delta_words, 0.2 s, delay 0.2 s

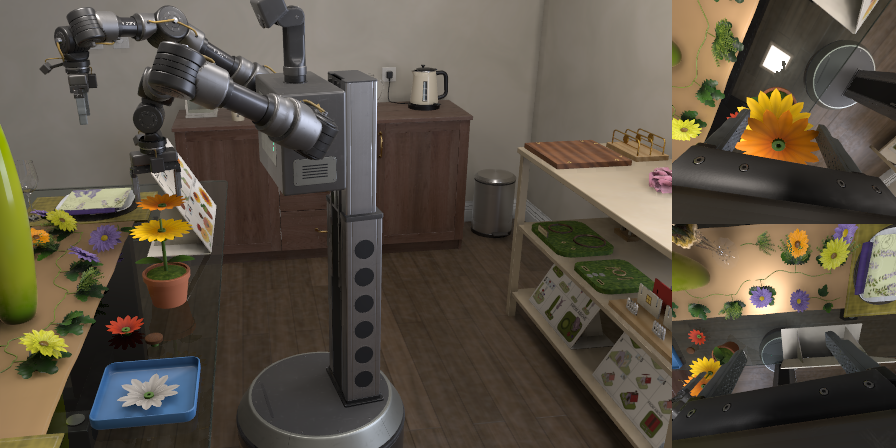R -709 398 1852, 0 100 0, -28 0 96, 110. L -461 559 1616, 0 100 1, 91 0 42, 91. Base. Camera 833, 0 37 93, 100 1 0

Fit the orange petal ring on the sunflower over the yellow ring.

R away 1 L left 2 down 18 near 15 tipnear 1 ccw 1 close 12 B500500500
